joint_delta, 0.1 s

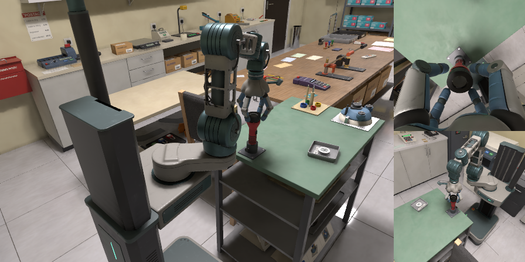R joints 47 -57 -3 118 0 65 -170, 465 -74 189, 0 0 -100, -100 1 0, 69, tips 0 -44 157, 44 0 157, 0 44 157, -44 0 157. Torso joints 584. Base. Camera -414 -586 690, 62 60 -49, 67 -74 -6

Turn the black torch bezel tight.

R500500500500500500500479t500511500i489500500m500489500r512500500 B500500500
